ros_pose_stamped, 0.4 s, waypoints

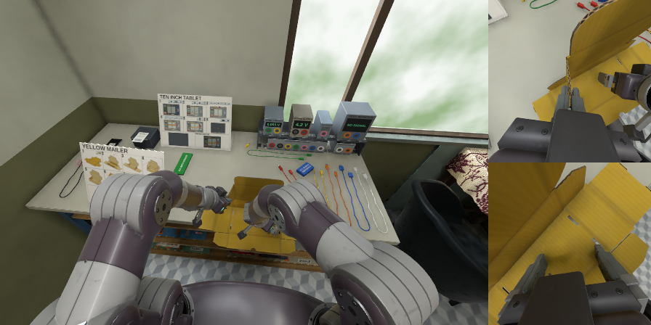R 415 -46 19, 32 -24 -91, -61 -80 0, 94. L 441 118 131, 52 -31 -80, -62 -77 -11, 8. Base. Camera 19 9 790, 69 7 -72, 10 -100 0
right_pose: {position: {x: 0.4152, y: -0.0461, z: 0.0193}, orientation: {x: 0.927, y: -0.313, z: 0.196, w: 0.066}}
right_gripper: {position: 0.0938}
left_pose: {position: {x: 0.4412, y: 0.1179, z: 0.1312}, orientation: {x: 0.888, y: -0.332, z: 0.313, w: 0.056}}
left_gripper: {position: 0.0083}
base: {forward: 0.0000, left: 0.0000, turn_left: 0.000}

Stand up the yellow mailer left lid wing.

right_pose: {position: {x: 0.4144, y: -0.0472, z: 0.0142}, orientation: {x: 0.928, y: -0.311, z: 0.194, w: 0.067}}
right_gripper: {position: 0.0940}
left_pose: {position: {x: 0.4667, y: 0.1129, z: 0.1341}, orientation: {x: 0.899, y: -0.309, z: 0.289, w: 0.117}}
left_gripper: {position: 0.0423}
base: {forward: 0.0001, left: -0.0001, turn_left: 0.000}
